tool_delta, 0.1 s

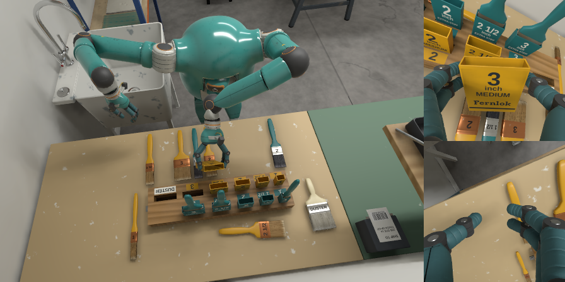R -400 829 574, 0 100 -1, 98 0 -22, 34, tips 0 -26 145, 12 25 146, -12 25 146. L -41 857 357, -5 69 -72, -91 -33 -25, 79, tips 0 48 146, 12 -48 146, -12 -48 146. Base. Camera 1010, -4 88 47, 100 5 0

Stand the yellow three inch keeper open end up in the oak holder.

R500500500500500500500t500501500i500500500m500499500 L509550524501525524485t500495500i500504500m500505500
